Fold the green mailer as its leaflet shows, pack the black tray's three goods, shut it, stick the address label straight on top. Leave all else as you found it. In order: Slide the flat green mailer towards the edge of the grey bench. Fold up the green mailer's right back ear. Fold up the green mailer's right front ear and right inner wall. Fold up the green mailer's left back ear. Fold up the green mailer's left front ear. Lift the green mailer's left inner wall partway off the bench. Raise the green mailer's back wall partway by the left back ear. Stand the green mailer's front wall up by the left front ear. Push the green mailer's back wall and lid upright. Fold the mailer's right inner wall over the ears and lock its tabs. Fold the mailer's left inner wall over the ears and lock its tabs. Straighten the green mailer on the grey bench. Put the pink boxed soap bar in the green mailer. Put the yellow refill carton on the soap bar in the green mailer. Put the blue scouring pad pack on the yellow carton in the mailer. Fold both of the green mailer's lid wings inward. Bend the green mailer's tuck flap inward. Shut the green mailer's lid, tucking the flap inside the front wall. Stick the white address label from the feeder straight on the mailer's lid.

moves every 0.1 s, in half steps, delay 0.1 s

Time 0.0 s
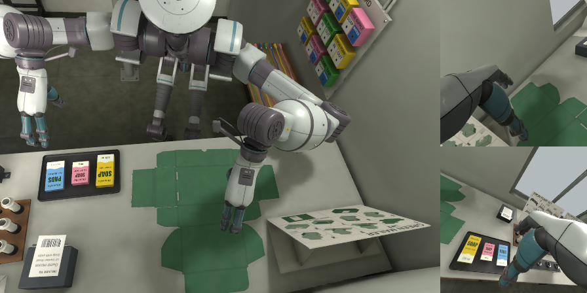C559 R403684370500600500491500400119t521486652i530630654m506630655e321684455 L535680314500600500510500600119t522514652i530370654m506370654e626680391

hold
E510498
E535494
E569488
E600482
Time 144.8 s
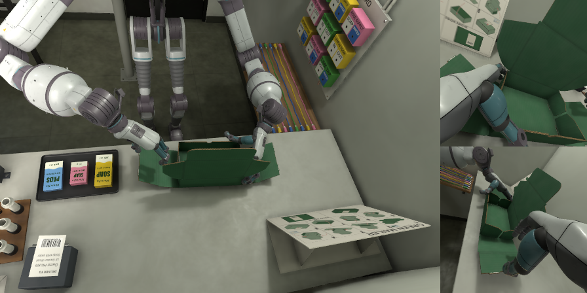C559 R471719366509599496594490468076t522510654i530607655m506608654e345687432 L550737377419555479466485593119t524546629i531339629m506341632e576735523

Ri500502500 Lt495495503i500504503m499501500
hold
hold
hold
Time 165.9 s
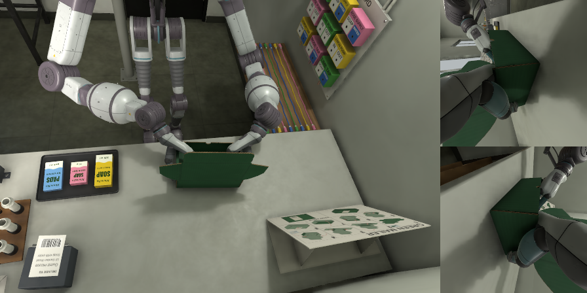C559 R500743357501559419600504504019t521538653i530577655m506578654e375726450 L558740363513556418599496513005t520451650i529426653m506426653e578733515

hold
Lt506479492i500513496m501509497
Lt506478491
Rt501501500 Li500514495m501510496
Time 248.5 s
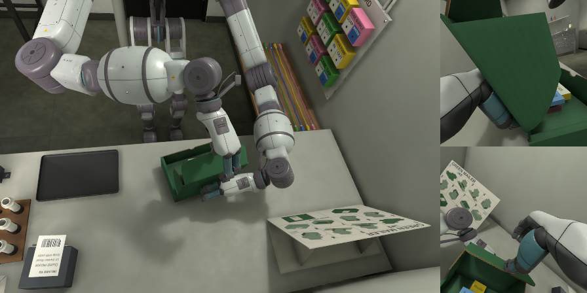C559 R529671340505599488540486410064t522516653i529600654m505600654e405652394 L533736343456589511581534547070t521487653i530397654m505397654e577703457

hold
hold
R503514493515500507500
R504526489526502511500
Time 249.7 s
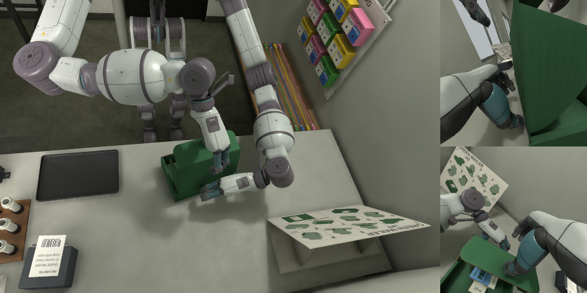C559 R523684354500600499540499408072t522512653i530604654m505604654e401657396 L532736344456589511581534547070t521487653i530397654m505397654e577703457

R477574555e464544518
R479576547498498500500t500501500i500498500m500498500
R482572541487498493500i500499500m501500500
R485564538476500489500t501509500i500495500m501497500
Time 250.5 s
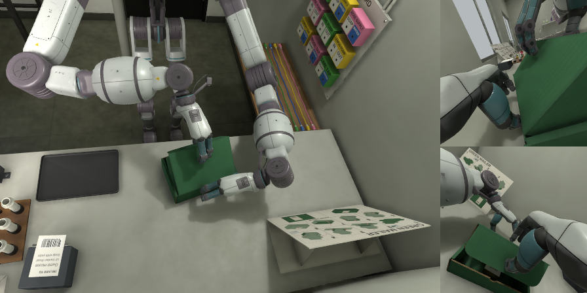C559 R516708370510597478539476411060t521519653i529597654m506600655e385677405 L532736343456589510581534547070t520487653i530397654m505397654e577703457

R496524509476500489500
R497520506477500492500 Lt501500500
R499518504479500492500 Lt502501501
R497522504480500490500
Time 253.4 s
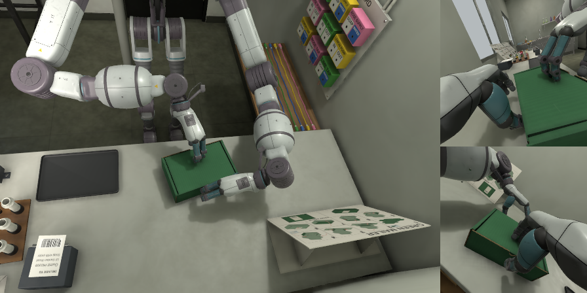C559 R513728380509598481540479411057t522520654i530596655m506598654e380688412 L533736344457589511582534546071t523488653i530397654m505397654e577703457

R498498498504500503500m500497500
R498480498506500503500i500499500e502482488 Lt499500500
R501464496506500503500e505474483
R501454496e507472483
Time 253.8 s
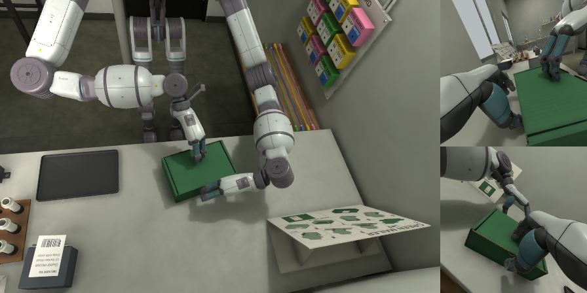C559 R512727380508598482540480411056t522520654i530597655m506596654e381686411 L532736343456589511582534547070t522487653i530397654m505397654e577703457

R502466500504500501500m500501501
hold
Rm500501500
hold
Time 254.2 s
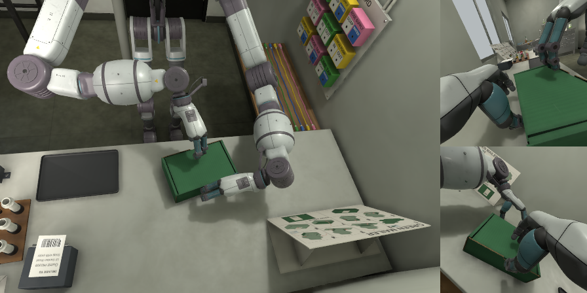C559 R513720380507598484540483410056t522520654i530596655m506596655e382683409 L533736343456589511582534547070t521487653i530397654m505397654e577703457

hold
hold
hold
R498498502
R498496502
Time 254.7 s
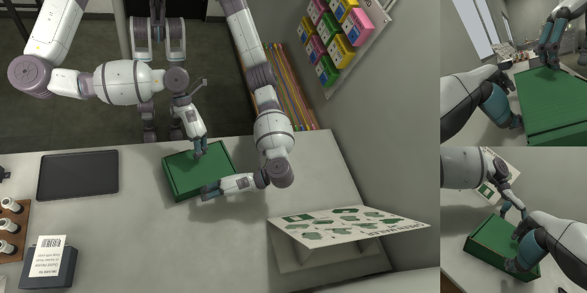C559 R513720380507599484540483410056t522520654i530596655m506597654e382683409 L533736343456589511582534547070t521487653i530397654m505397654e577703457

hold
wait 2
Rt500499500i500502501m500499500
Rt499492501i498510502m500488496
Rt499480501i495522501m501469476
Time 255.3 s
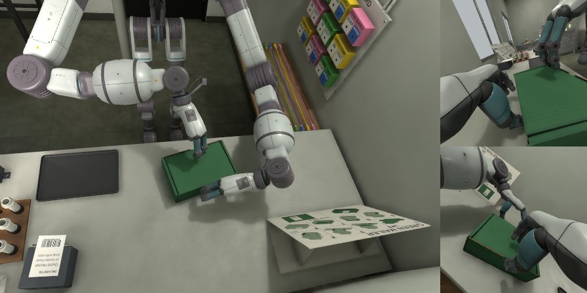C559 R512719380507599484540483410057t522519654i530597655m506596654e381682409 L533736343456589511582534547070t521487653i530397654m505397654e577703457

Rt500472499i493524499m502462453
Rt501476497i494522496m502474448
Rt501485497m502489466
Rm501499487
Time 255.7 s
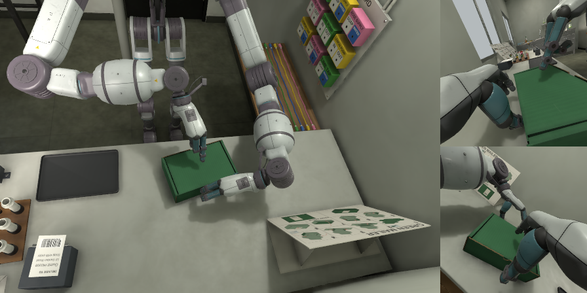C559 R512719380507598484540483410080t521491653i522626654m508556601e381682409 L533736343456589511582534547070t521487653i530397654m505397654e577703457

Rm500499495
hold
hold
R467492471493498497500t500508502i500497501 L514478488
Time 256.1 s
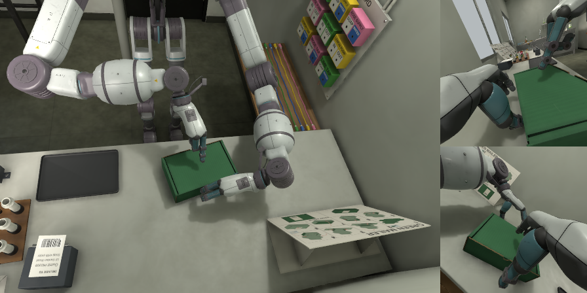C559 R512719380507599484540483410084t522486652i522626654m508554593e381682409 L533736343456589511582534547070t521487653i530397654m505397654e577703457

R434482441485496493500t500511502i500494501e414478522 L526456479500498500500t500498500i500503500m500502500
R416476427481494490500t500513501i500491500e397472529 L525444484497486493500t500495500i500506500m500505500
R416478429481494490500t500512500i500490500e400476536 L518448501496474489500t500491500i500509500m500508500
R419480432481494490500t499510500i499490500e405480539 L520450514494466487500t500489500i500510500m500510500
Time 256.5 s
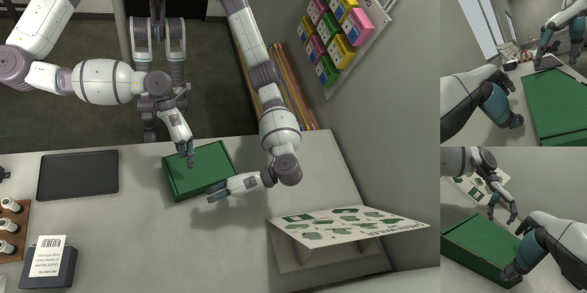C559 R499716367513596474542472414067t522499654i522617655m508554593e368678412 L537727340459591507579532552064t521484653i530401654m505400654e580699455

R424474431480494490500t499510500i499490500e411476542 L519442516492464486500t500489500i500511500m500511500
R421480432480494488500t500510500i500490500e416478545 L515454527495468485500t500490500i500511500m500511500
R420482430480494488500t500510500i500490500e424480547 L507462538497472483500t500492500i500504500m500505500
R415488435481500490500t500510500i500490500e434490549 L499478561503480474500t500498500i500504500m500505500
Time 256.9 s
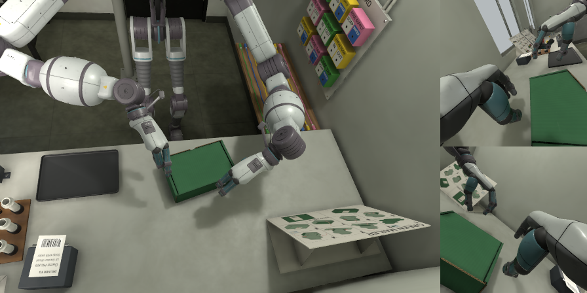C559 R483710352521590462543456421048t521511653i521605655m508554593e348674421 L541717344470595494568526569037t521471653i530414654m505413654e591702468

R411494442479506492500t500509500i500489500e442500550 L494492584508490467500t500497500
R407504452479512492500t500509500i501489500e447512553 L492502598511494465500t500494498i500505499m500503499
R404508459479518494500t500509500i501489500e453520554 L492502594510494467500t500499500i500500501m500501500
R404508459477520494500t500509500i501489500e459522553 L495500558508496479500t500497500i500501500m500501500
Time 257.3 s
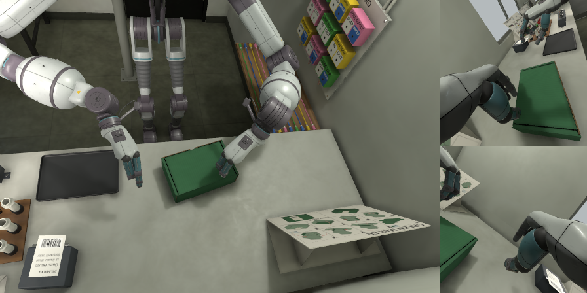C559 R463709339523582448536443426030t521522653i522592655m508554593e335673432 L541715363494600497565506576028t522466652i530418654m505417654e602699479

R402510459477520494500t500510500i500494500e466520553 Lt501489497i500507498m500504499
R402514457477520494500t500501500e470520549 Lt500499500i500502500m501500500
R405512455477520494500t501507498i502490498m500500499e475520544 Lt499504501i500498501m500499501
R404514457479520494500t500501500i500498500m500501500e480522539 L500502500
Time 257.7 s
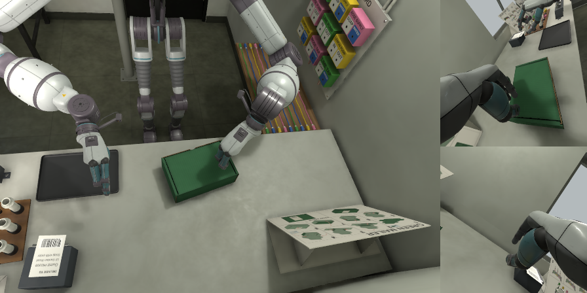C559 R442710330518571432523430433018t521530654i523584655m508554593e327676443 L541715367500600500564500577022t522462652i530421654m506419654e605697482

R404510459477520494500t500501500e485522534 Lt500504501
R402510459477522494500t501512497i501490497m500500499e490522531
R404512457477522494500t500501500i500501500m500500501e495522526
R414522459479518494500t500503500i500497500m501500500e503524519
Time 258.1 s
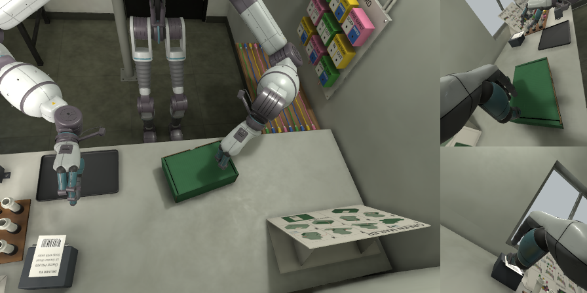C559 R420712320511559420511419442006t522538652i524575653m508554592e323680450 L541715368500600500564500577029t521467653i530417655m506417655e605697482

R429538466483516495500t499495502i499507502m500500501e510530512
R457566478e519540506
R485586491496506499500e526546501
R500566500498502500500i500501500
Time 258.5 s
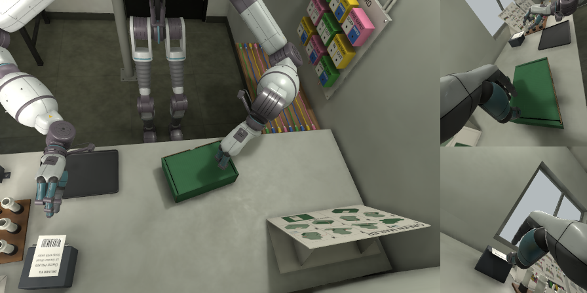C559 R407722314505551414503414449012t521535653i523581655m508554593e324685453 L541715368500600500564500577030t521467653i530417655m506417655e604697482

hold
hold
hold
R502502500
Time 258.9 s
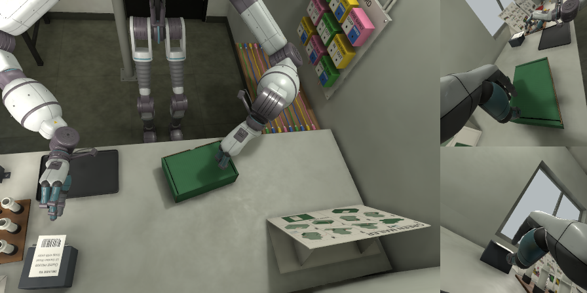C559 R407727314505550413503413450013t521534654i523581655m508554593e327689454 L541715368500600500564500577030t521467653i530417655m506417655e605697482

hold
hold
R500500498
hold
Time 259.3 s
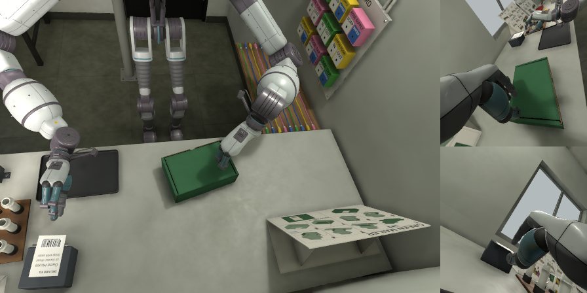C559 R408728314505550413503413450013t521534654i523581655m508554593e327690453 L541715367500600500564500577030t521467653i530417655m506417655e605697482

hold
hold
R500506490
R502510480
R501512476
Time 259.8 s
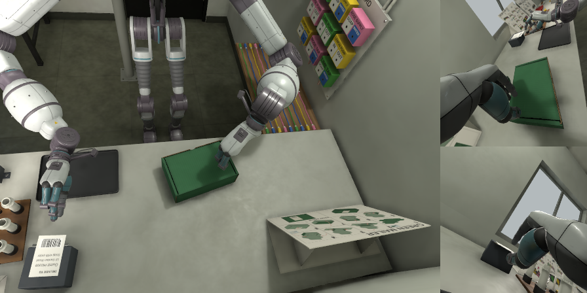C559 R408728313505550413503413450013t521534654i523581655m508554593e328690453 L541715368500600500564500577030t521467653i530417655m506417655e604697482

R501512476
R501508472
R502502468
R502498468
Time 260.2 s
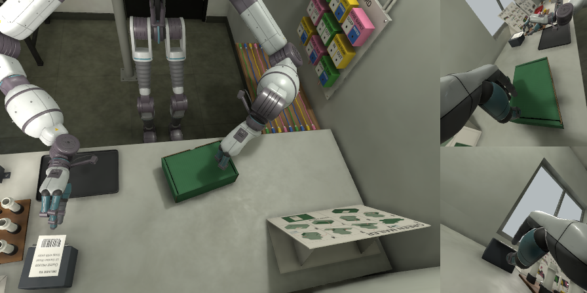C559 R408731307505550414503413450013t521534654i523581655m508554593e331693450 L541715367500600500564500577030t521467653i530417655m506417655e605697482

R502500468e518500481
R502500468e518500479
R502498468e518502481
R501504482
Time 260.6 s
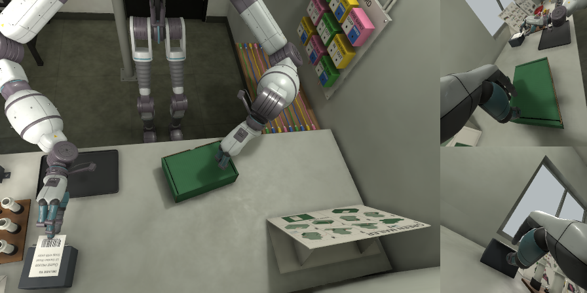C559 R408730300505550413503413450013t521534654i523581655m508554593e335693446 L541715367500600500564500577030t521467653i530417655m506417655e604697482

hold
R498498500
Rt500503500i500498500
Rt500506500i500495500
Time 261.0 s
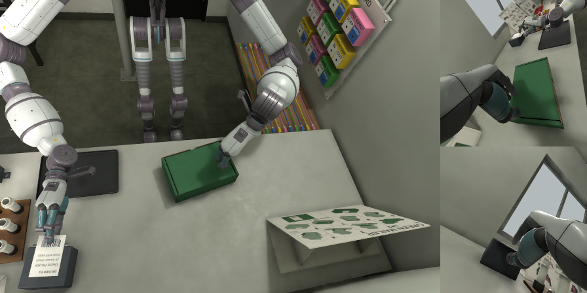C559 R409730298505550414503413450013t521534654i523581655m508554593e337694445 L541715367500600500564500577030t521467653i530417655m506417655e604697482

Rt500506500
Rt500506500i500495500
Rt500505500i501495500
Rt500505500i501495500
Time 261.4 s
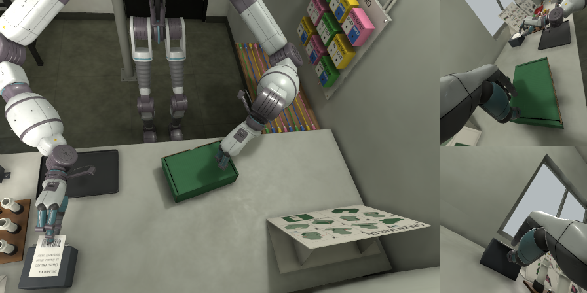C559 R408730297505550414503413450004t521541654i524576655m508554593e337694445 L541715367500600500564500577030t521467653i530417655m506417655e604697482

Rt500505500i501495500
Rt500505500i500495500
Rt500505500i500495500
Rt500505500i500496500
